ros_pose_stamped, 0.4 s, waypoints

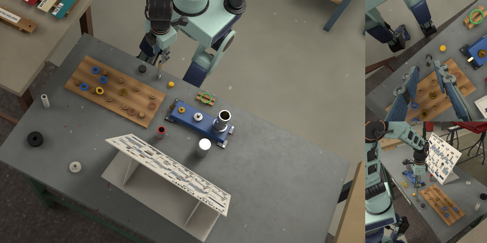R 278 76 175, -12 0 -99, 18 98 -2, 34. Base. Camera 978 559 1495, -38 -18 -91, -64 75 12
pose: {position: {x: 0.2784, y: 0.0758, z: 0.1750}, orientation: {x: -0.089, y: -0.994, z: 0.003, w: 0.059}}
gripper: {position: 0.0344}
base: {forward: 0.0000, left: 0.0000, turn_left: 0.000}

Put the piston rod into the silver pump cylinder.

pose: {position: {x: 0.2803, y: 0.0794, z: 0.1163}, orientation: {x: -0.090, y: -0.994, z: 0.002, w: 0.055}}
